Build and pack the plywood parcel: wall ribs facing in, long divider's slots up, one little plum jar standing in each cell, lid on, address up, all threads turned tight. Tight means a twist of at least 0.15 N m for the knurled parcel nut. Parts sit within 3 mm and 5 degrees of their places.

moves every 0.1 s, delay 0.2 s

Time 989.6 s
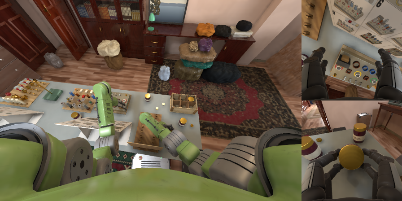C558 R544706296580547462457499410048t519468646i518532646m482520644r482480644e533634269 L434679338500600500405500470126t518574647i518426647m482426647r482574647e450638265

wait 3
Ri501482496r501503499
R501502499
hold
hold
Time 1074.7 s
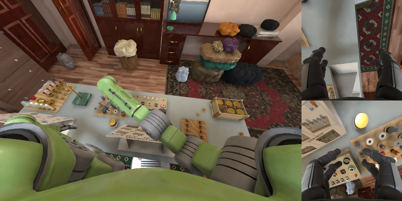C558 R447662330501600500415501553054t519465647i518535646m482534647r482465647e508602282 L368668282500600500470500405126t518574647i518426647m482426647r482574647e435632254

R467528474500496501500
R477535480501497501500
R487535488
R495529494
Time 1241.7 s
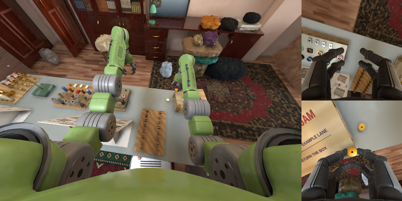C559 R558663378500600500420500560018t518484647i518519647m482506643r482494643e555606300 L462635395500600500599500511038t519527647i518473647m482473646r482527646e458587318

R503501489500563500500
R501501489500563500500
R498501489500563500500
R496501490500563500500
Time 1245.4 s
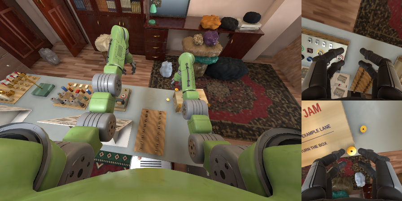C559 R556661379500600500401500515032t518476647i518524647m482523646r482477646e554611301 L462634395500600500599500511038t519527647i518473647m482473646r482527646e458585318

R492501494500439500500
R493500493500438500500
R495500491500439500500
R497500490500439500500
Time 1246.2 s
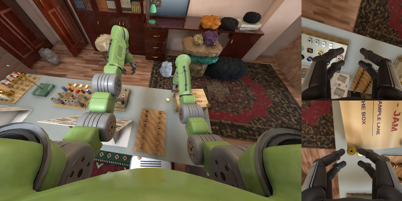C559 R551661374500600500504500400032t518476647i518524647m482523646r482477646e552618299 L462634395500600500599500511038t519527647i518473647m482473646r482527646e458585318

R503504494500463500500
hold
hold
R500501499500500500500
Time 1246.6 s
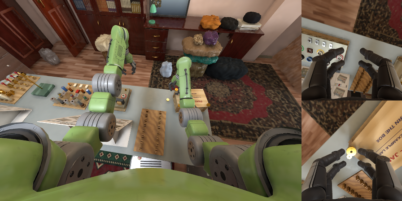C559 R552662371500600500572500430032t518476647i518524647m482523646r482477646e552622296 L462634395500600500599500511038t519527647i518473647m482473646r482527646e458585318

hold
hold
R500500500500502500500t500503500i500497500m500498500r500502500
Rt500505500i500495500m500496500r500504500
Ri500495500m500496500
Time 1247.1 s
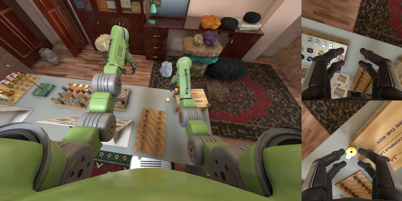C559 R552662371500600500572500431032t518476647i518524647m482523646r482477646e552622296 L462634395500600500599500511038t519527647i518473647m482473646r482527646e458585318

Rt500505500i500495500m500496500r500504500
Rt500505500i500495500m500496500r500504500
R499500499500505500500t501500500i500499500m500496500r500504500
R498500502500524500500t500504499i500493498m500495499r500505499
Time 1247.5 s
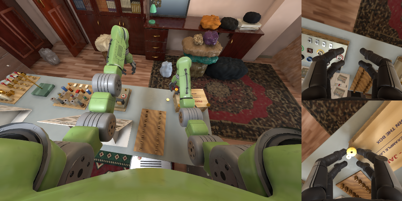C559 R552662371500600500571500430021t518482647i518519647m482519646r482481646e552622297 L462635395500600500599500511038t519527647i518473647m482473646r482527646e458585318

R496501505500546500500t500513495i500481492m500485494r500515494
R497501507500559500500t500520491i500472486m500477488r500523488
R498500508500562500500t500517492i500475488m500483491r500517491
R500500508501563500500t500516493i500477490m500490496r500509496
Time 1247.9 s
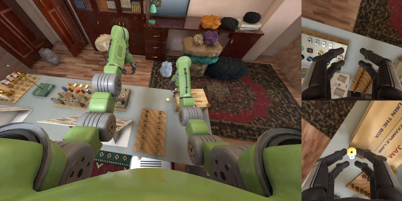C559 R551662372500600500545500411019t518483647i518517647m482512645r482488645e552620298 L462634395500600500599500511038t519527647i518473647m482473646r482527646e458585318

R502500508501563500500t500515494i500478491m500492497r500507497
R504500507500563500500t500514495i500479492m500493498r500507498
R506500506500563500500i500480493m500494498r500506498
R507500505500563500500t500513495i500481493m500495498r500505498e503489507
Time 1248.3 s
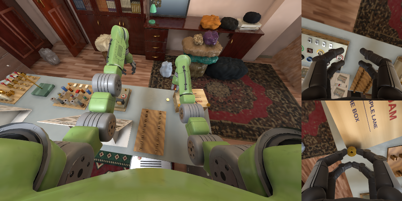C559 R551662377500600500449500414018t518484646i518517646m482506642r482494642e552614300 L462634395500600500599500511038t519527647i518473647m482473646r482527646e458585318

R508500503500563500500t500512495i500483493m500496498r500504498e504493506
R509500501500563500500t500511496i500485494m500498499r500502499
R509500499500563500500t501510497i500486495m500499500r500501500
R509500497500562499500t501509497i500487495
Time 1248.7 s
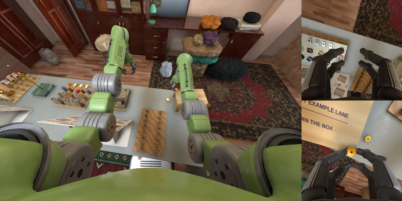C559 R554662379500600500401500487018t518483647i518517647m482506643r482494643e554611302 L462635395500600500599500511038t519527647i518473647m482473646r482527646e458585318

R508500495500563499500i500487496m500499500r500501500
R507500493500563500500t500509497i500489496m500501500r500499500
R506501491501563500500t500508497
R504501490500563500500i500490497m500502500r500498500
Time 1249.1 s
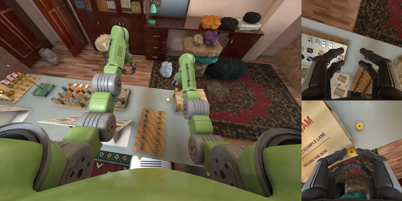C559 R558662378500600500420500561019t519483647i518517647m482507643r482493643e555608301 L462635395500600500599500511038t519527647i518473647m482473646r482527646e458585318

R502500490500563500500i500491497
R499500490500563500500
R497501490500563500500t500509497i501489496m500499500r500501500e499495493
R495501491500563500500t500510496i501487495m500497499r500503499
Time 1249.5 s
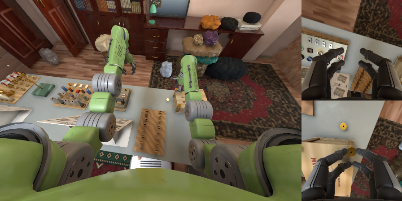C559 R560662375500600500498500600019t519483647i518517647m482509643r482491643e555605297 L462635395500600500599500511038t519527647i518473647m482473646r482527646e458585318

R494501492500563500500i501487495
R492500493500563500500i501487495e497495497
R491500495500563500500i501488496r500501500e497499499
R491500497500563500500i501487496e497500501
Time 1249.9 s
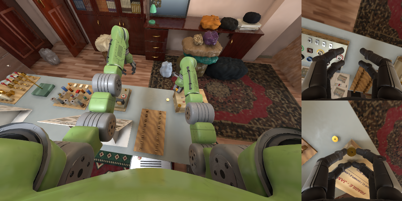C558 R558662371500600500576500564018t519483647i518517647m482507643r482493643e555603293 L462635395500600500599500511038t519527647i518473647m482473646r482527646e458585318

R491500499500559500500e497496502 L500500499
R494501499500539500500
hold
Rt500509497i501487495
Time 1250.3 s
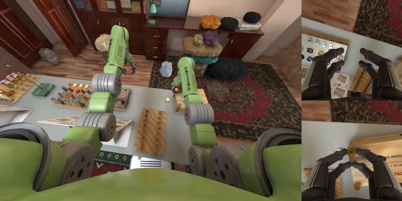C559 R554662370500600500598500482019t519483647i518517647m482507643r482493643e553603292 L462635395500600500599500511038t519527647i518473647m482473646r482527646e458585318

R500500499500500500500i501488496m500499500
Ri501488496m500500501
Ri501488496r500500501
Rt500506498i501491497r500499500
R500501498500498500500t500502499i500497499m500500499r500500499
R501500498500496500500t500499500i500501500r500500499
R501500498500491500500t500499500i500501500m500501500r500499500
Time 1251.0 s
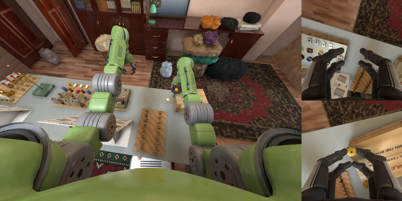C559 R554662370500600500595500469019t518483647i518518647m482508644r482492644e553602292 L462635395500600500599500511038t519527647i518473647m482473646r482527646e458586318

R502499499500485500500t500498500i500502500m500502500r500498500
R505498499500468501500t500498500i500502500m500503501r500497501
R508497500501451501500t500495500i500505500m500509501r500492502
R509498500501442500500i500504499m500511502r500489502
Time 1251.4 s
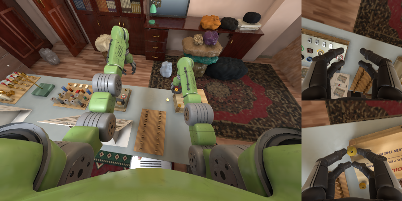C559 R554662370500600500599500486024t518481647i518520647m482509643r482491643e553603293 L462635395500600500599500511038t519527647i518473647m482473646r482527646e458586318

R508500502500441500500m500511502r500490502
R507500504500441500500r500492502
R506500506500440500500i500499500m500504501
R505500507500440500500i500499500m500503501
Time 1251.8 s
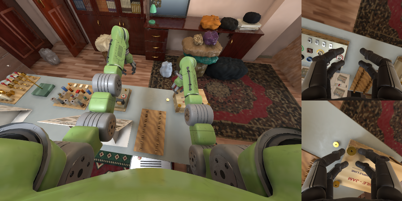C558 R558661371500600500579500562032t518476647i518524647m482520646r482480645e555606294 L462635395500600500599500511038t519527647i518473647m482473646r482527646e458586318

R503500508500440500500
R500501507501440500500r500499500
R498501507501440500500
R497500507501441500500
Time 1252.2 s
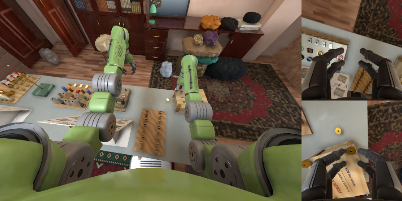C559 R560661374500600500505501600031t518476647i518523647m482523647r482477647e555608298 L462635395500600500599500511038t519527647i518473647m482473646r482527646e458586318

R495499507500440500500
R494500505500440500500
R493501504500441500500
R492501502501441500500
